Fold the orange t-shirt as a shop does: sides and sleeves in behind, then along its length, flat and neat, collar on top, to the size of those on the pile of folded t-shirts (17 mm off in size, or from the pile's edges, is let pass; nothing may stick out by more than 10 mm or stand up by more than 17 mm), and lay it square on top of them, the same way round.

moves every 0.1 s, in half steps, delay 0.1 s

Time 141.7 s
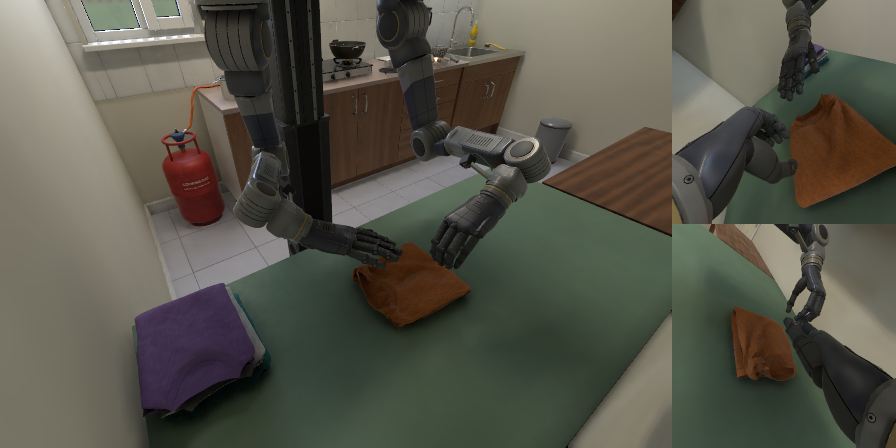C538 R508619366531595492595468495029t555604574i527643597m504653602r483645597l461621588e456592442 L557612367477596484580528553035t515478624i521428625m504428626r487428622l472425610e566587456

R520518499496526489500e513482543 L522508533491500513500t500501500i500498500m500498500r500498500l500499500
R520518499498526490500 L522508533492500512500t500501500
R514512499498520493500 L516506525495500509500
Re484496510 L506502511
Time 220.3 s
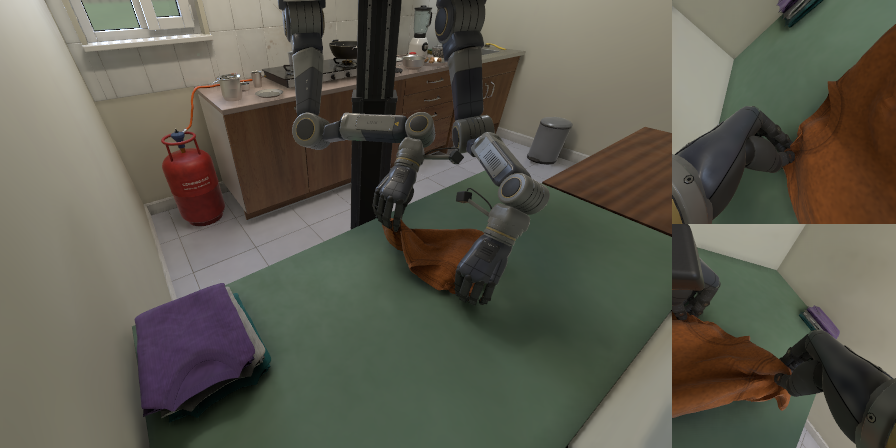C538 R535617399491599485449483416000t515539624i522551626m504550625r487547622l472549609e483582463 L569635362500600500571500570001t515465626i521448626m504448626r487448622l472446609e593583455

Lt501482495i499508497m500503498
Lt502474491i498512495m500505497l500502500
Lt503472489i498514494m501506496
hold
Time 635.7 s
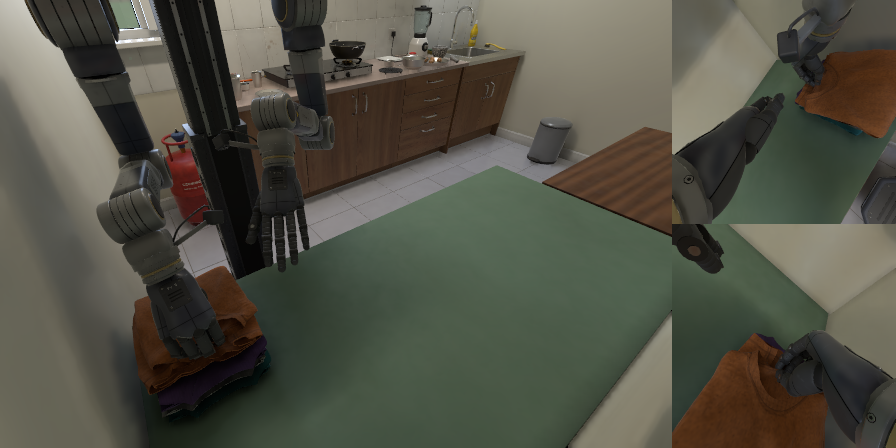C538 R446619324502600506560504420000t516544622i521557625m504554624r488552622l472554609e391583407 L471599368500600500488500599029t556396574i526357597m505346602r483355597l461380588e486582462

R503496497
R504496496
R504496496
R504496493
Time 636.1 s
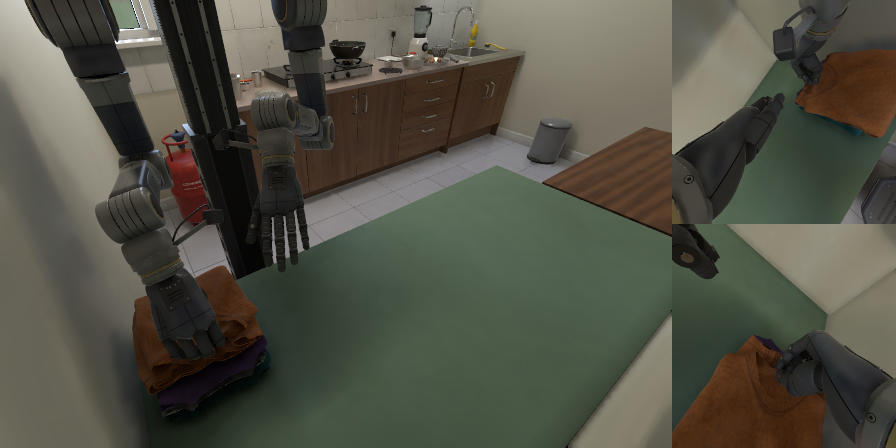C538 R447618323502600506560503420000t516544622i521557625m504554624r488552622l472554609e392583406 L471599368500600500488500599029t556396574i526357597m505346602r483355597l460379588e486582462

R505498491
R504498493
R504498493
hold
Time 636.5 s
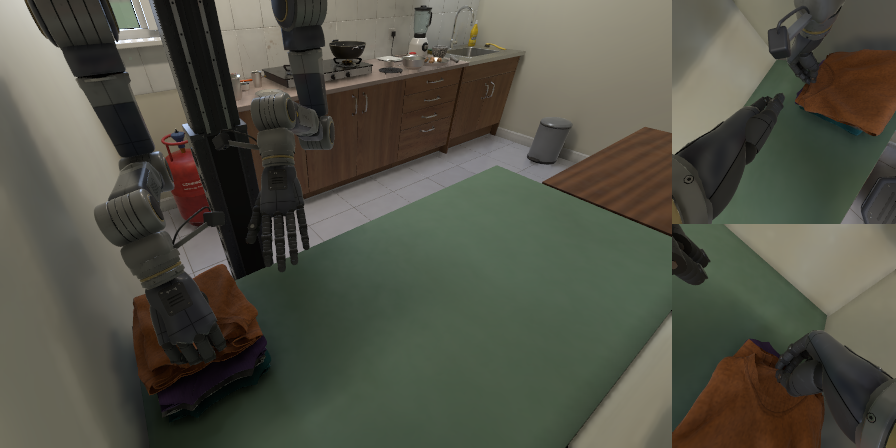C538 R448617321502600506560503420000t516544622i521557625m504554624r488552622l472554609e393583404 L471599368500600500488500599029t556396574i526357597m505346602r483355597l460379588e486582462

R501498499
hold
hold
R501500501
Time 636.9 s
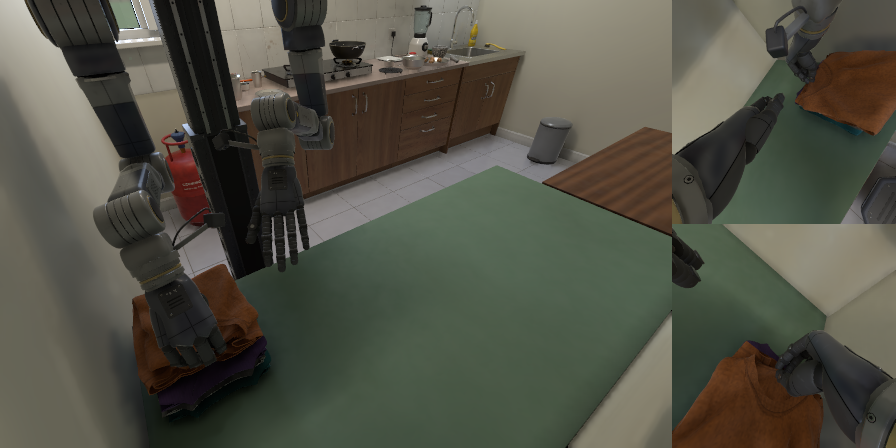C538 R449617320502600506560504420000t516544622i521557625m504554624r488552622l472554609e394583403 L471599368500600500488500599029t556396574i526357597m505346602r483355597l460379588e486582462

hold
hold
R499498501
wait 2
R500498500
R501498499 Ll500501500
R503498497
R503496497
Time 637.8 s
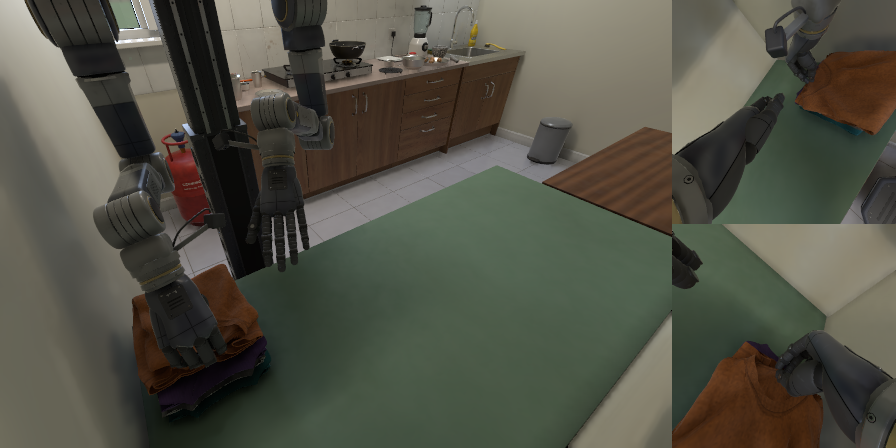C538 R449617320502600506560503420000t516544622i521557625m504554624r488552622l472554609e394583403 L471599368500600500488500599029t556396574i526357597m505346602r483355597l461380588e486582462

R504496496 Ll499496495
R504496493
R504496493
R504496493
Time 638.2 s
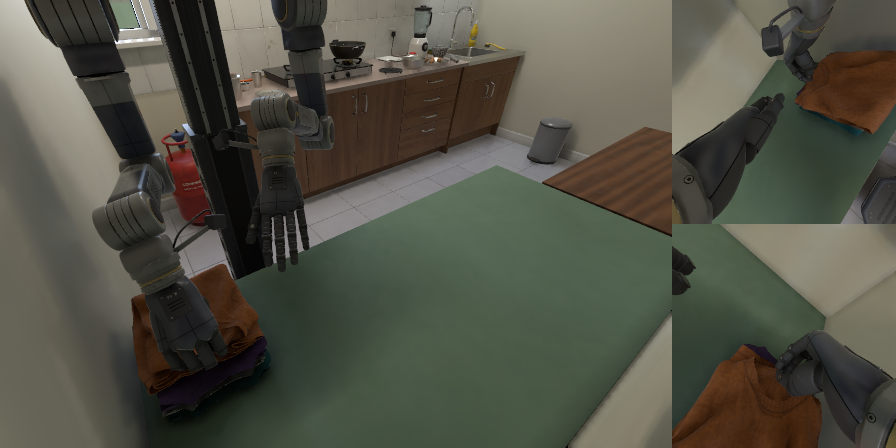C538 R450617318502600506560503420000t516544622i521557625m504554624r488552622l472554609e395582401 L471599368500600500488500599029t556396574i526357597m505346602r483355597l461380589e486582462

R504496493
R502496494
R504496496
R505496494
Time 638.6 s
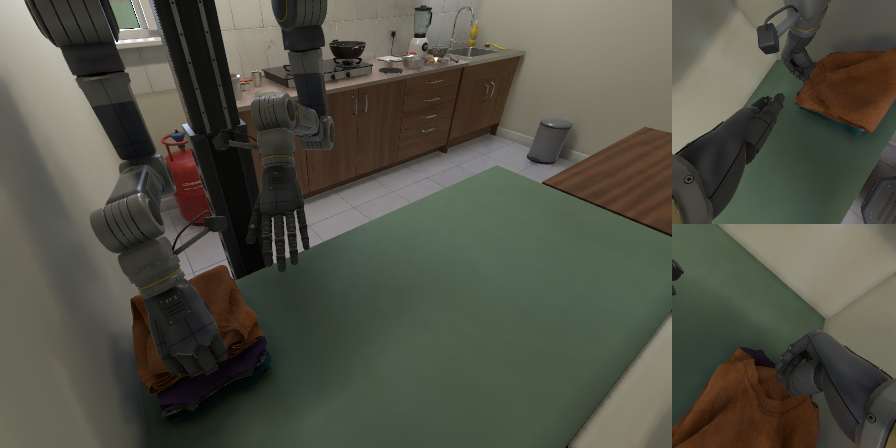C538 R451616316502600506560503420000t516544622i521557625m504554624r488552622l472554609e397582399 L471599368500600500488500599029t556396574i526357597m505346602r483355597l460380588e486582462

R504496496
R503498497
R501498499
R501498499
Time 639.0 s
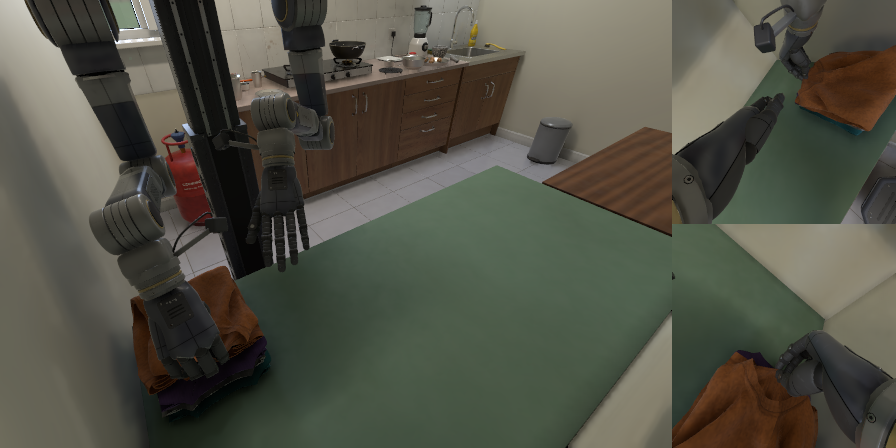C538 R451616315502600506560504420000t516544622i521557625m504554624r488552622l472554609e397582398 L471599368500600500488500599029t556396574i526357597m505346602r483355597l460380588e486582462

R500498500
hold
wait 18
Ll500501500
hold
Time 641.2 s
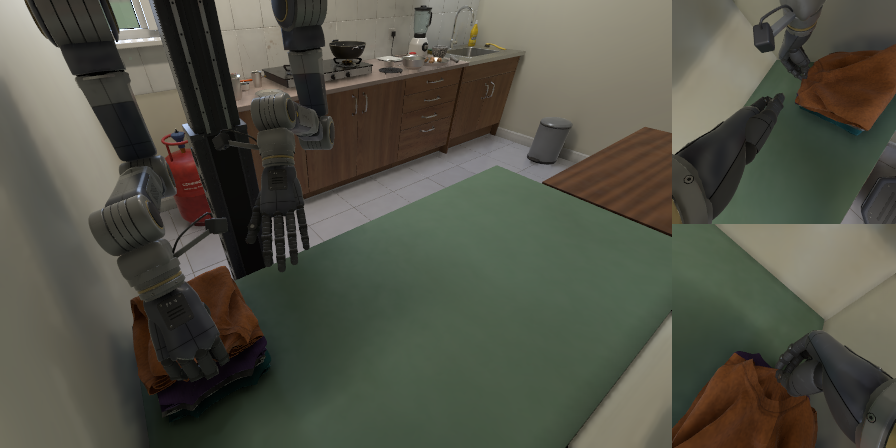C538 R452616315502600506560503420000t516544622i521557625m504554624r488552622l472554609e398582398 L471599368500600500488500599029t556396574i526357597m505346602r483355597l460379588e486582462

Ll500501500
Ll499496495
hold
hold
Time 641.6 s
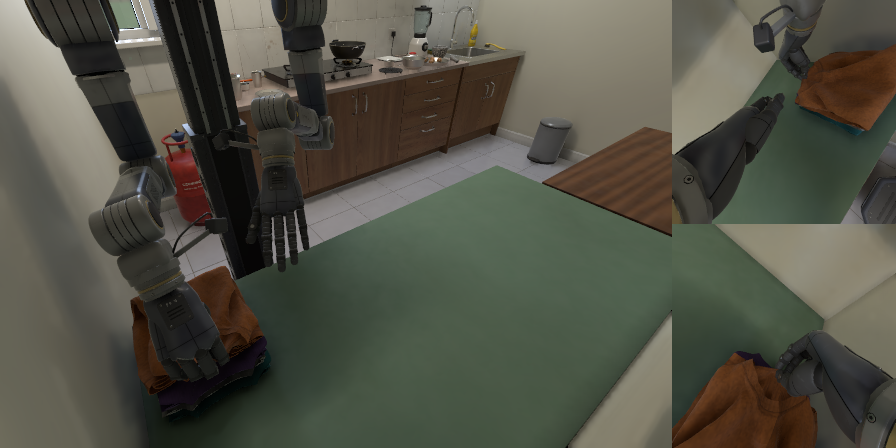C538 R452616315502600506560503420000t516544622i521557625m504554624r488552622l472554609e398582398 L471599368500600500488500599029t556396574i526357597m505346602r483355597l461381590e486582462

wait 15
Ll500498497
hold
hold
hold
hold
hold
hold
Rt501512495i499490496
R500500500t500503499i499496498m500501500r500504500l500504500
Rt499492502i499502500m500506501r500508500l500507500
R501500499t499488502i500504500m500507501r500509500l500508500
R501498499t499484502i500508500m500509501r500509500l501508500
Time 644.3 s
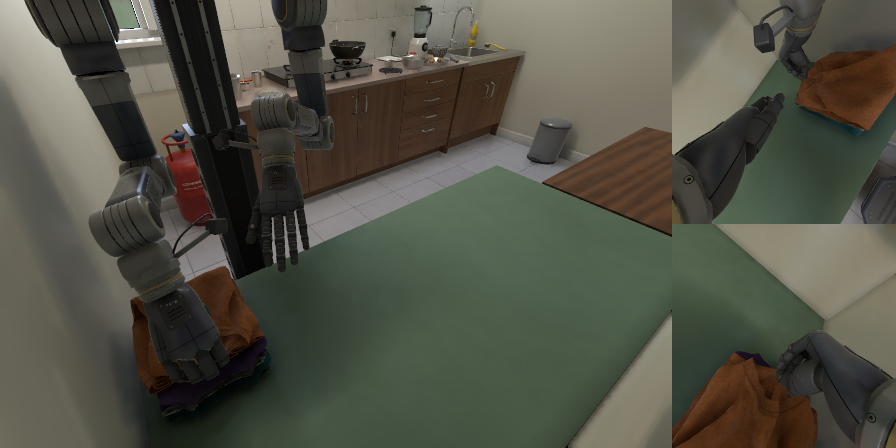C538 R452616314502600506560503420000t516543622i521558625m504556624r488556622l472558609e398582397 L471599368500600500488500599029t556396574i526357597m505346602r483355597l461380588e486582462

R503496500t500492501i500505500m500504501r500504500l500505500
R503496500t500493500i500506500m500506500r500506500l500507500
R501494499t500496500m500504500
R501492499t500495500i500505500m500505500r500506500l500506500
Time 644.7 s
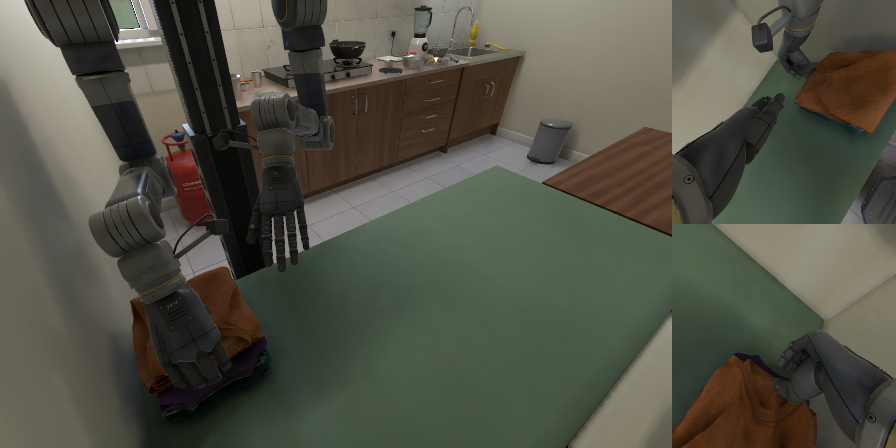C538 R452616314502600506560503420020t515529624i521564625m504564625r488564622l472566609e398582397 L471599368500600500488500599029t556396574i526357597m505346602r483355597l461379588e486582462

R501490499
R500486500r500502500l500502500
R501482501
hold
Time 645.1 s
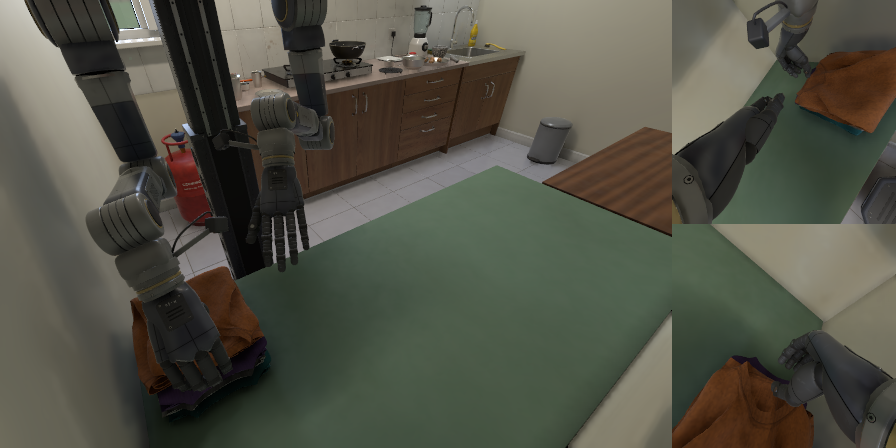C538 R453614313502600506560503420029t515525624i521569625m504569625r488570622l472572609e399582396 L471599368500600500488500599029t556396574i526357597m505346602r483355597l461379588e486582462

hold
R499498501
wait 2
R499494501500504500500
R497488503497508500500
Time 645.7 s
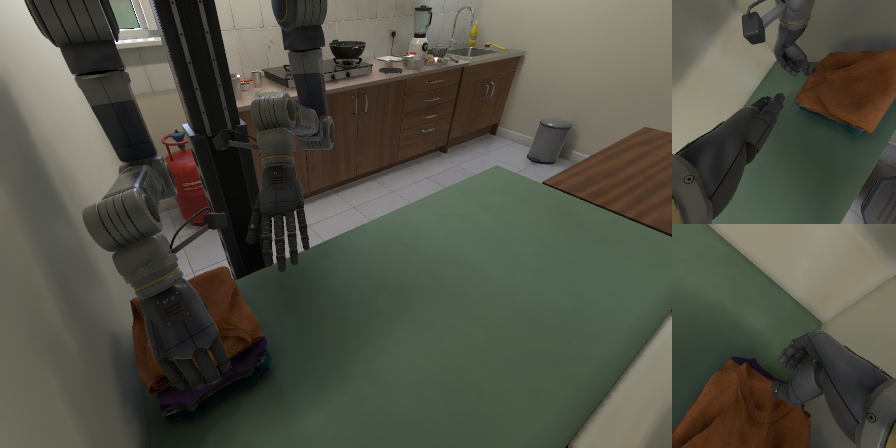C538 R453612313502600506560503420030t515525624i521569625m504569625r488570622l472572609e399582395 L471599368500600500488500599029t556396574i526357597m505346602r483355597l461379588e486582462

R497482503497514500500
R495480503497520500500
R490480502496526502500
R488482505496530502500
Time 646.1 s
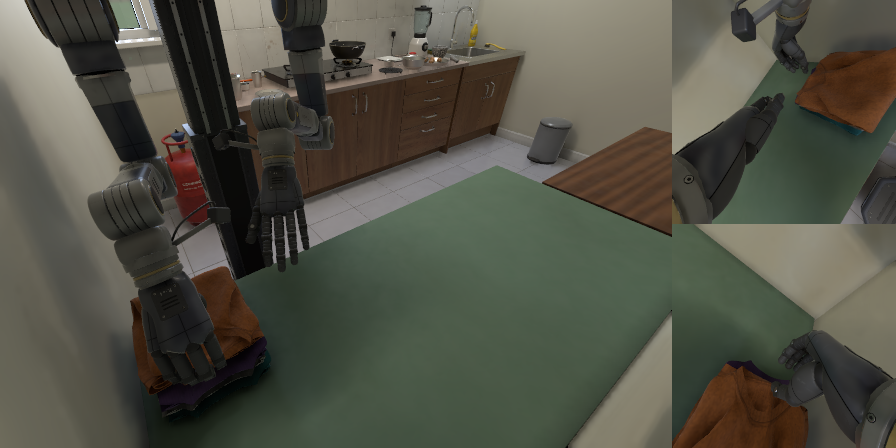C538 R452609313503600504552502414030t515525624i521569625m504569625r488570622l472572609e399582396 L471599368500600500488500599029t556396574i526357597m505346602r483355597l461379588e486582462

R488484505496532502500
R487488502496532502500
R485490502497532503500
R483492504497532503500 Ll500501500
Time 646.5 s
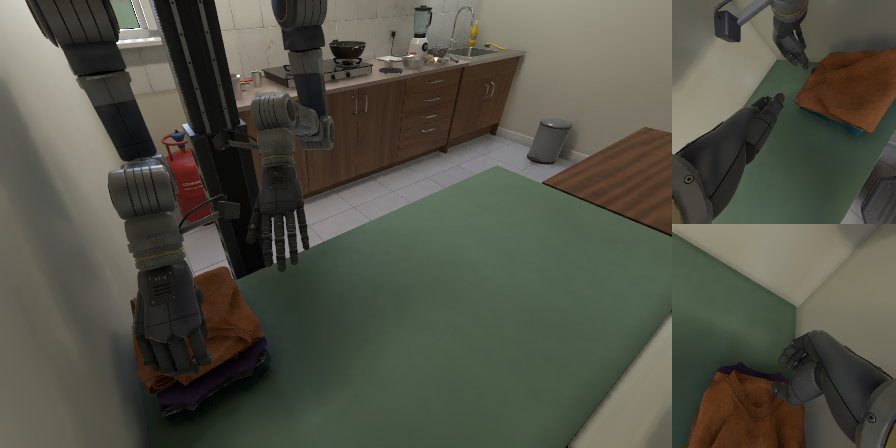C538 R449606313502600500530500405030t515525624i521569625m504569625r488570622l472572609e398582398 L471599368500600500488500599029t556396574i526357597m505346602r483355597l461379588e486582462

R485494502496530502500
R485496502496530502500 Ll500501500
R483498504496532502500 Ll499496495
R482498503496532502500
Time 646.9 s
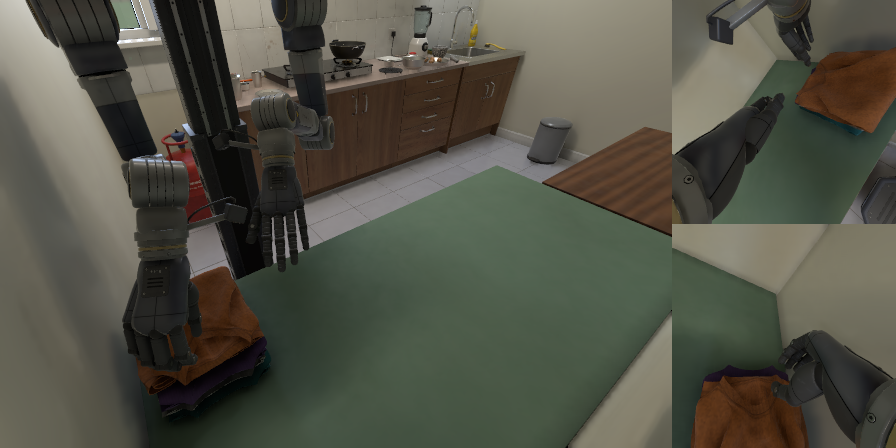C538 R446605313500600497506498400030t515525624i521569625m504569625r488570622l472572609e398582399 L471599368500600500488500599029t556396574i526357597m505346602r483355597l461382591e486582462

R480500504496532502500
R483500504496532502500
R483500504496530502500
R482500503496530502500
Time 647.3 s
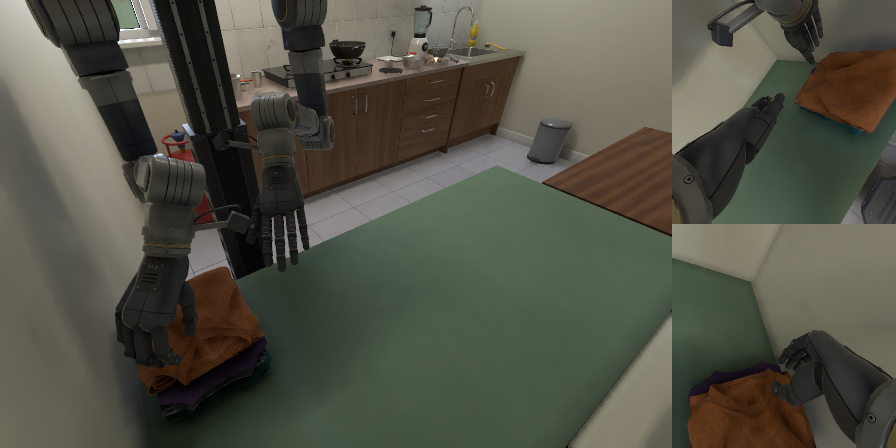C538 R442605314498600494481494402030t515525624i521569625m504569625r488570622l472572609e399582399 L471599368500600500488500599029t556396574i526357597m505346602r483355597l461380589e486582462

R479500503497532503500
R479500503497532503500
R479502503496532502500
R479502503496532502500
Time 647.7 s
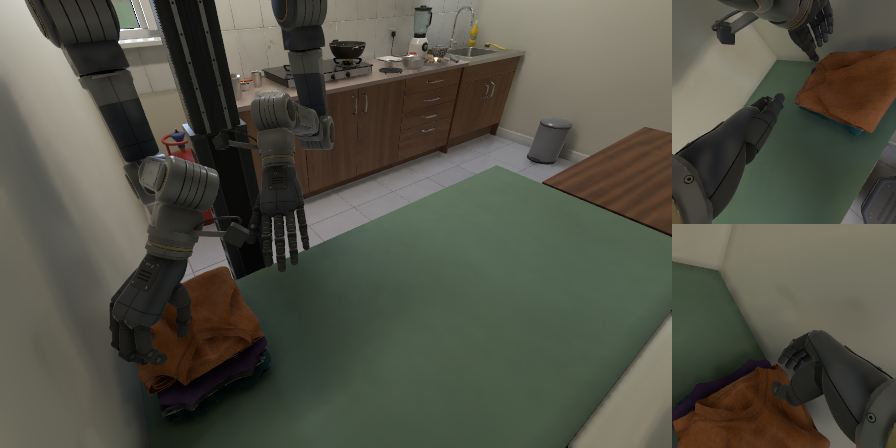C538 R437605314495600493459491409030t515525624i521569625m504569625r488570622l472572609e400582397 L471599368500600500488500599029t556396574i526357597m505346602r483355597l461380588e486582462

R479502503496530502500
R479502503496530502500
R479502503496532502500
R479502503496532502500
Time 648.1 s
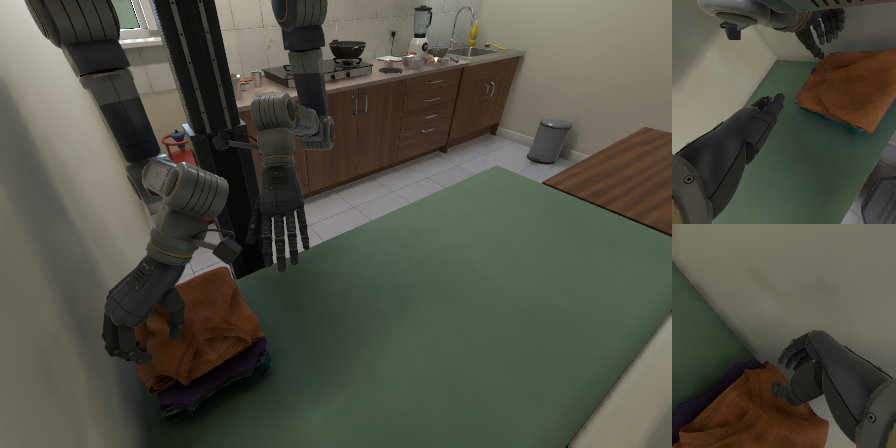C538 R433606314492599491438488422030t515525624i521569625m504569625r488570622l472572609e402581396 L471599368500600500488500599029t556396574i526357597m505346602r483355597l461379588e486582462

R482502503497528503500
R485502502497522503500
R487500502499516501500
R492500503500510500500
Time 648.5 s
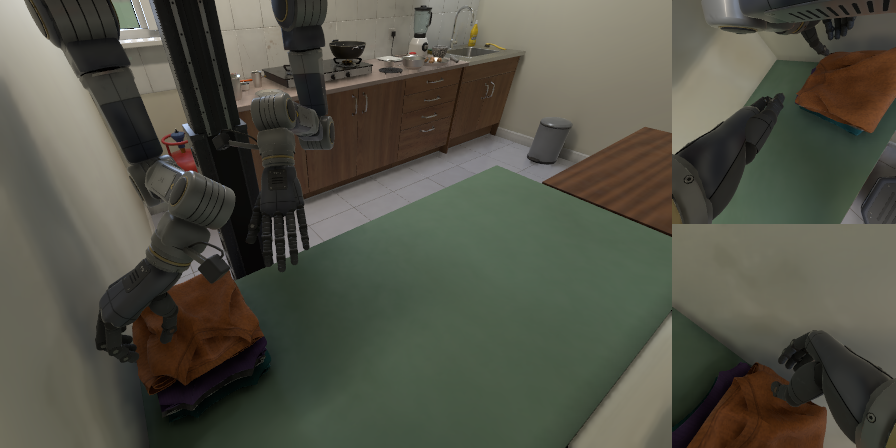C538 R428606314488599490423485437030t515525624i521569625m504569625r488570622l472572609e405581394 L471599368500600500488500599029t556396574i526357597m505346602r483355597l461379588e486582462

R495500503500506500500
hold
hold
hold
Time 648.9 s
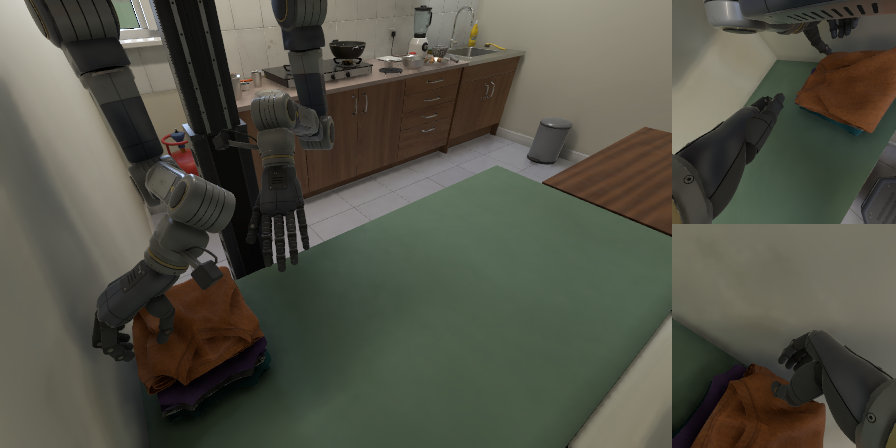C538 R427607314487599491420485442030t515525624i521569625m504569625r488570622l472572609e406580393 L471599368500600500488500599029t556396574i526357597m505346602r483355597l461379588e486582462

R500500500
R501504499
R501508499
R501512499m500501500
R503514497
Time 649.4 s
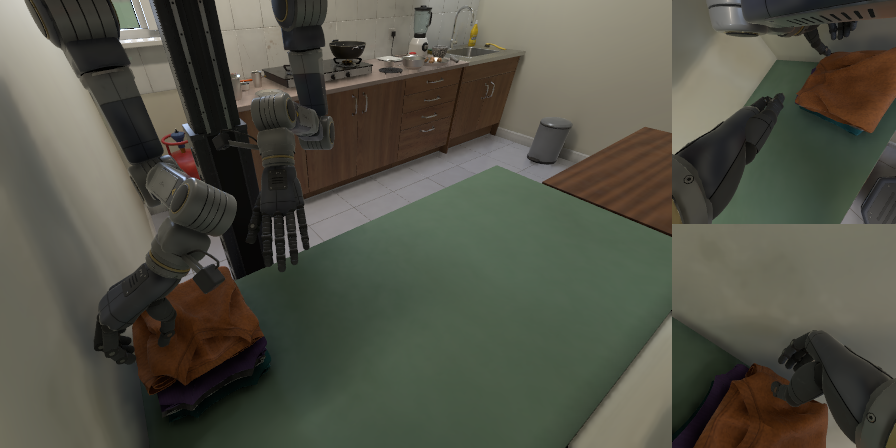C538 R428608314487599491420485442030t515525624i521569625m504569625r488570622l472572609e406580393 L471599368500600500488500599029t556396574i526357597m505346602r483355597l461379588e486582462

R501516496
R500518497
R499518499
R499520501
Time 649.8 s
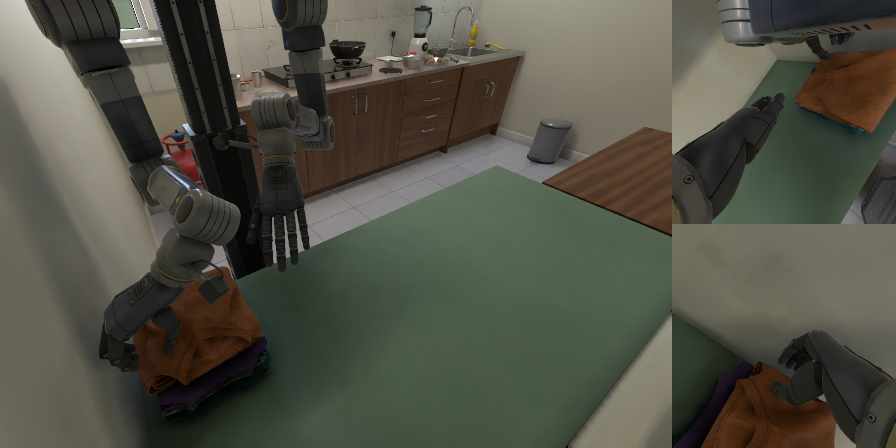C538 R428612313487599491420484442030t515524624i521569625m504569625r488570622l472572609e406580393 L471599368500600500488500599029t556396574i526357597m505346602r483355597l461379588e486582462

R499518501m501501500 Ll500501500
R499516501
R499514501 Ll499498497
R499510501 Ll499496495
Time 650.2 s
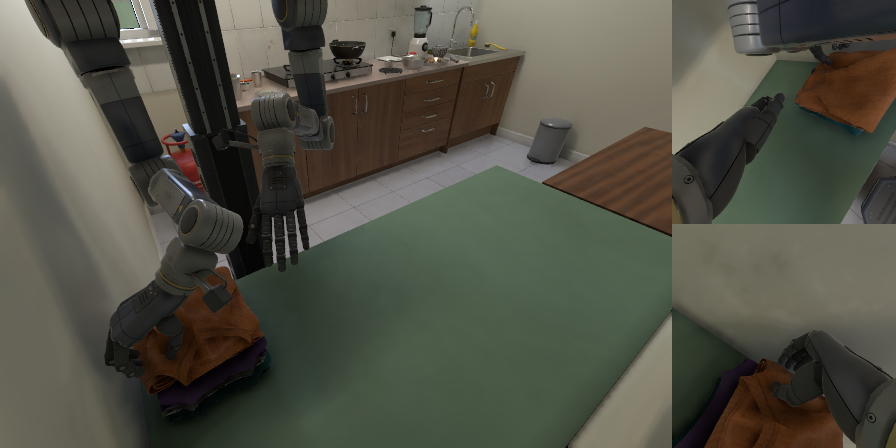C538 R428616313487599491420484442030t515524624i521569625m505569625r488570622l472572609e406580393 L471599368500600500488500599029t556396574i526357597m505346602r483355597l461382591e486582462

R497506500
hold
Rm499501500
hold
Rt500499500
hold
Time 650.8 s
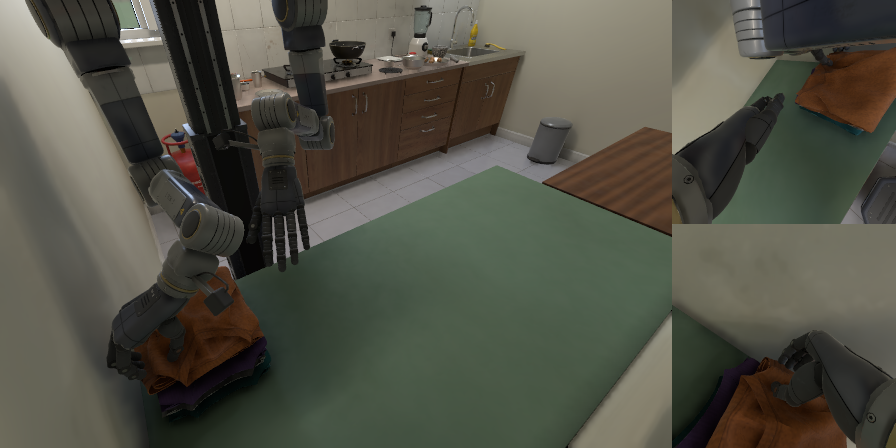C538 R428617313487599491420484441030t515524624i521569625m504569625r488570622l472572609e406580393 L471599368500600500488500599029t556396574i526357597m505346602r483355597l460380589e486582462

R497500503499500499500i500501500r500498500l500498500
R497500503496500502500t501505500i500498500m500499500r500495500l500495500
R500498503496500504500t501510498i500495499m500498499
Rt501516496i500492498m500496499r500497500
R503498503499500501500i500493499m500496499r500497500l500498500
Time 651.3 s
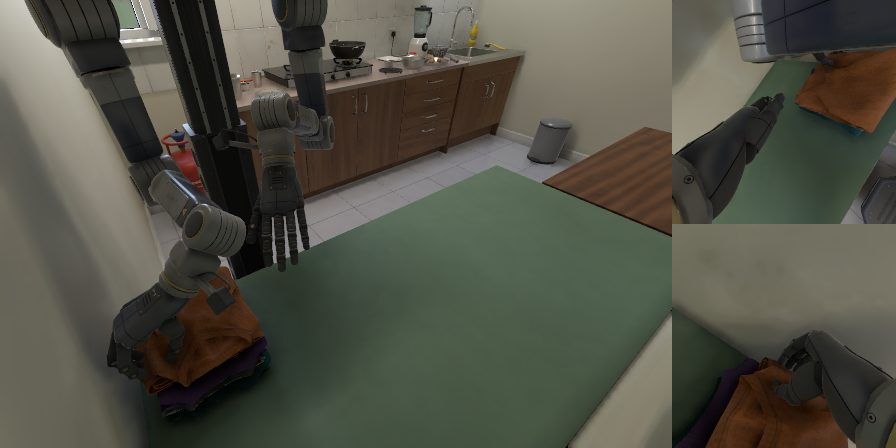C538 R428617313485598489421482442025t516528624i521567625m504568625r488566622l472568609e405581394 L471599368500600500488500599029t556396574i526357597m505346602r483355597l460380588e486582462

R503500503t501510497i500495499m500496499l500498500
R503500503t499492503i500501502m500498501r500499500
R502498504t499495503i500503501m500501501r500498500l500498500
R503498505t500504499i500497499m500499500r500498500l500497500
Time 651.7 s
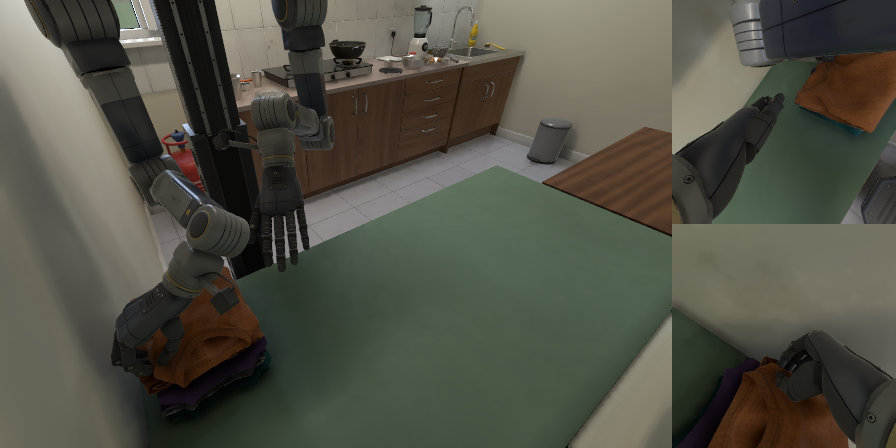C538 R429617313485598488421481442008t516539621i521561624m504564624r488563622l472565609e406580393 L471599368500600500488500599029t556396574i526357597m505346602r483355597l460379588e486582462

R503500505t502515495i500492498m500496499r500497500l500497500
Rm500495499
R502500504i500495499r500498500l500498500
R502500504t500507498i499494498m500497499r500498500l500498500
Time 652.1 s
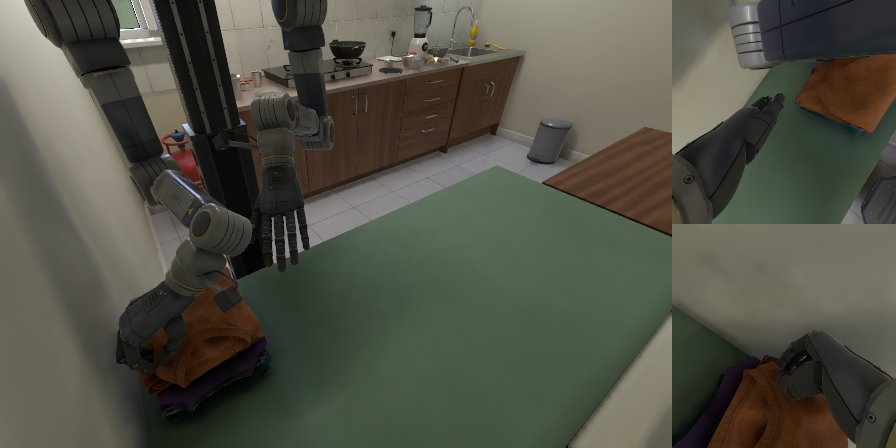C538 R429617314485598488421481442001t517544620i521559624m504561624r488560622l472562609e406580394 L471599368500600500488500599029t556396574i526357597m505346602r483355597l460379588e486582462

R502500504r500498500
R502500504t500508497m500497499r500498500l500498500
R504500504i500493497r500498500
hold
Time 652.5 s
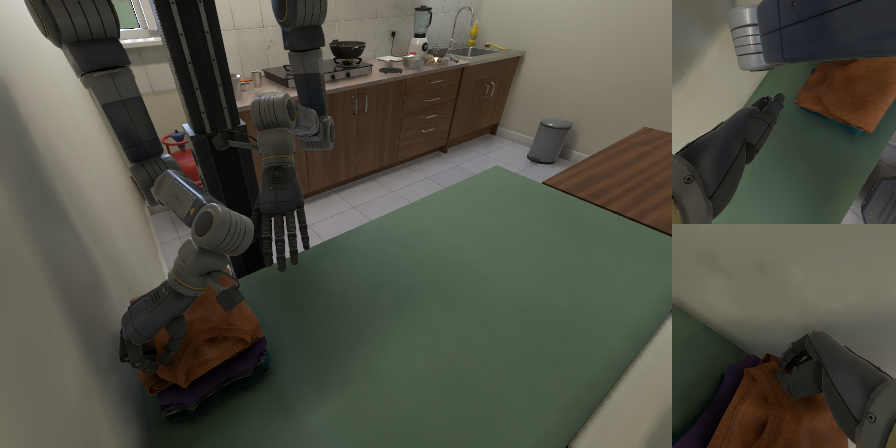C538 R430618314485598488421481442000t516545620i520559624m504560624r488558622l472560609e406580394 L471599368500600500488500599029t556396574i526357597m505346602r483355597l460379588e486582462

R502498504
R502500504i500492498
R502500504
hold
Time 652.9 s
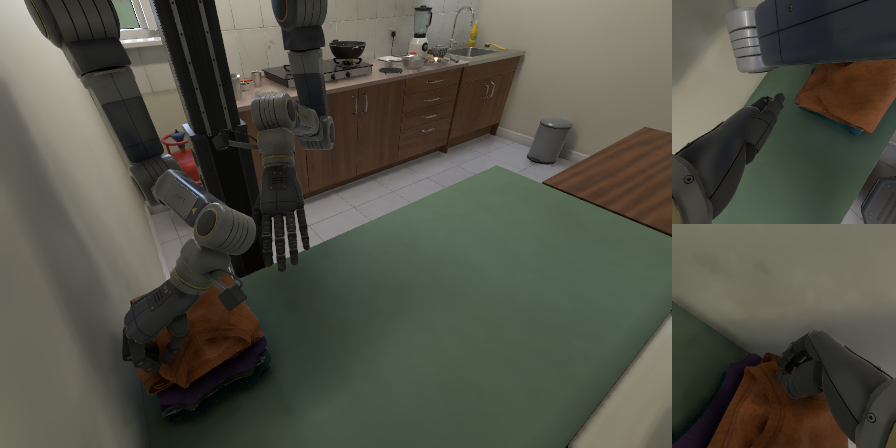C538 R431618315485598488421481442000t516545620i521559624m504560624r488557622l472559609e406580394 L471599368500600500488500599029t556396574i526357597m505346602r483355597l460379588e486582462

Rt501508497m501497499r500499500l501499500
hold
Rt501509497i499492497m500496499
Rl500499500
Ll500501500
Ri500491497r500499500
Rt501509496 Ll500498497
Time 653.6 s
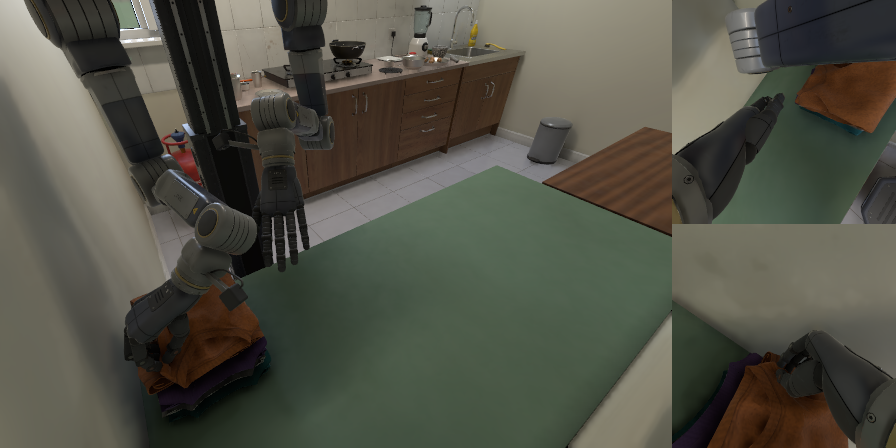C538 R431618315485598488421481442000t516545621i521559625m504559624r488556622l473558609e406580394 L471599368500600500488500599029t556396574i526357597m505346602r483355597l460380588e486582462

hold
Ll499496495
R499498501
R499494501
R499492501l500499500
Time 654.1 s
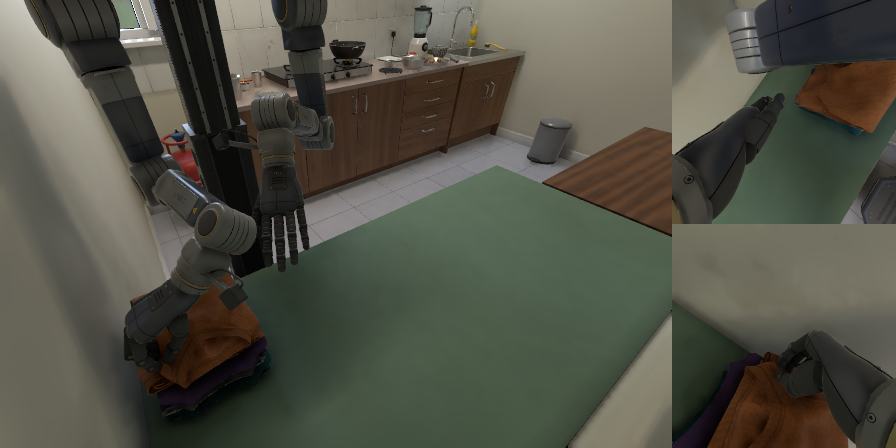C538 R431617315485598488421481442000t517545621i522559625m504559624r488555622l473557609e406580394 L471599368500600500488500599029t556396574i526357597m505346602r483355597l461380589e486582462

R500490500
R500488500
R500488497
R500490497
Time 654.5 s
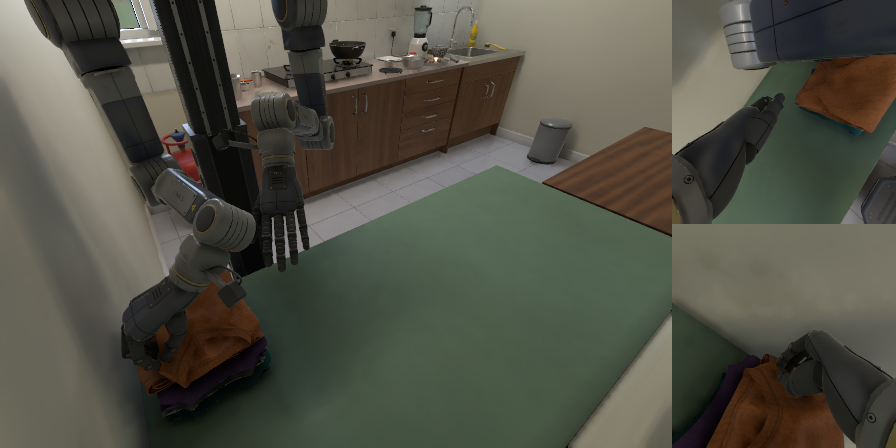C538 R431615314485598489421481442000t517545621i522559625m504559624r488555622l473556609e406580393 L471599368500600500488500599029t556396574i526357597m505346602r483355597l460380589e486582462

R498494496m501496499
R501496493
R502496491
R501496490t500510496i499490497
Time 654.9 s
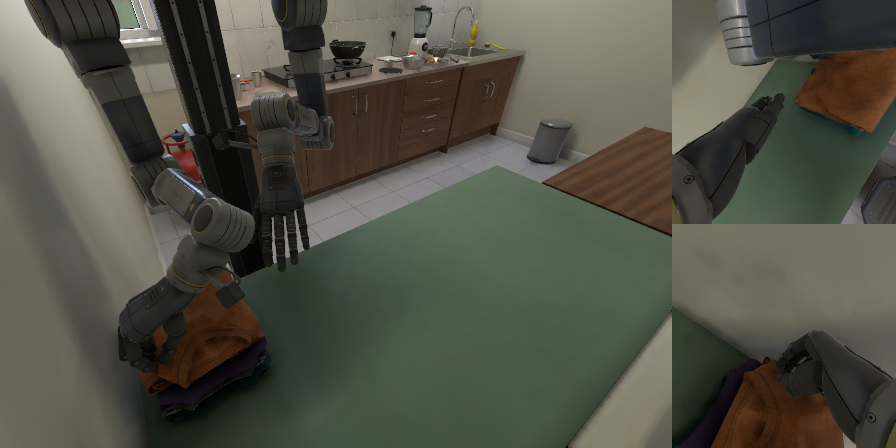C538 R431614313485598488421481442000t517545621i522559625m504558625r488555622l473556609e407580392 L471599368500600500488500599029t556396574i526357597m505346602r483355597l460380589e486582462

R501496490r500499500
R504498490
R504498490m500496499l500499500
R504498490t501511496
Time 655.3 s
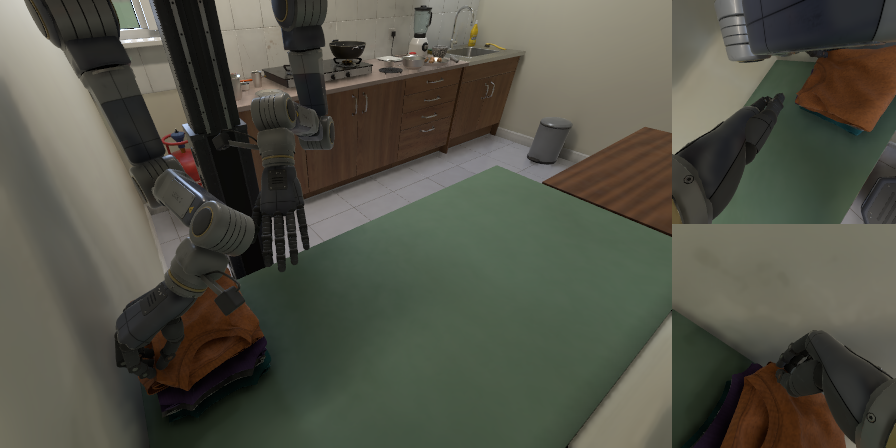C538 R432614310485598489421481442000t516545621i521559625m504558625r488554622l473556609e409579391 L471599368500600500488500599029t556396574i526357597m505346602r483355597l460380588e486582462

R502500491m500496498
R502500491i499490496m500496498r500499500
R502500491t501512495i499489496m500495498
R504500493
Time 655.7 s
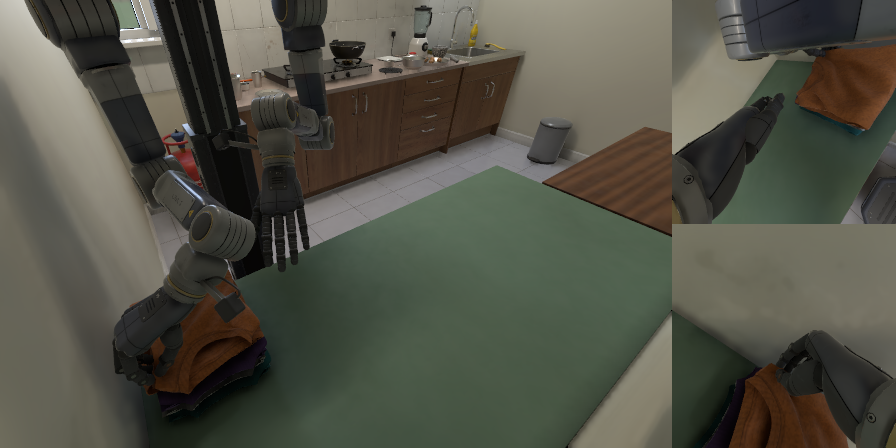C538 R432614308485598488421481442000t516545622i521559625m504557625r488554622l472556609e410579389 L471599368500600500488500599029t556396574i526357597m505346602r483355597l460379588e486582462

R502500494
R501500496l500499500
hold
R500498500
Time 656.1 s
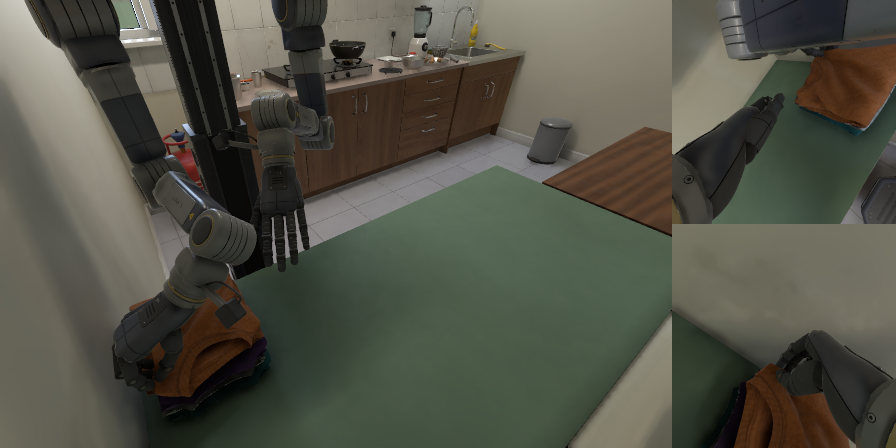C538 R433614306485598488421481442000t516545622i521559625m504557625r488553622l472555609e411578388 L471599368500600500488500599029t556396574i526357597m505346602r483355597l460379588e486582462

hold
hold
hold
hold
hold
hold
Ll500498497
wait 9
R500502500
R501504501
R501504501
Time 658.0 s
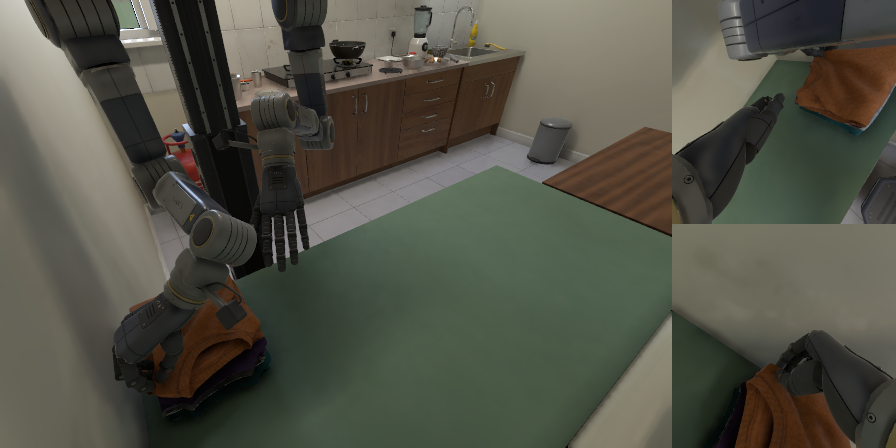C538 R433615306485598489421481442000t516545622i521559625m504557625r488553622l472555609e411578387 L471599368500600500488500599029t556396574i526357597m505346602r483355597l461379588e486582462

R503504500
R501504499
R501504499
R500504500
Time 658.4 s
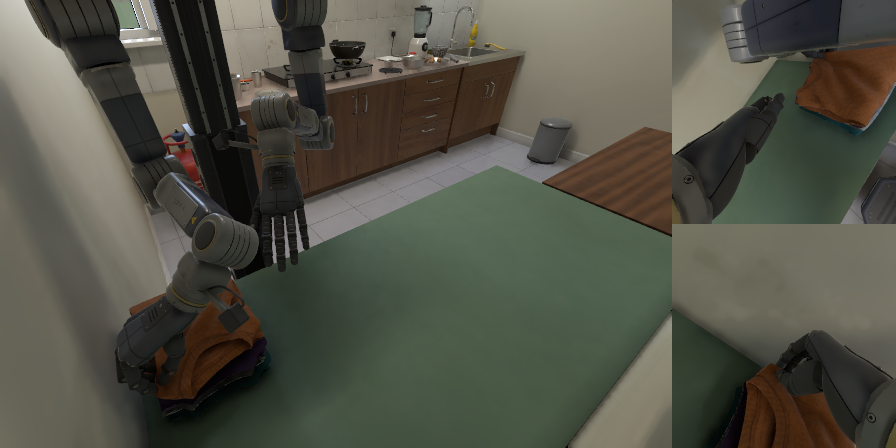C538 R434616305485598488421481442000t516545622i521559625m504557625r488553622l472555609e412578387 L471599368500600500488500599029t556396574i526357597m505346602r483355597l461379588e486582462

hold
Rt500506498i499492498m500497499r500502500l500502500
Rt499496501i500497499m500501500r500505500l500506500
Rt499489502i500501500m500503500r500507500l500507500
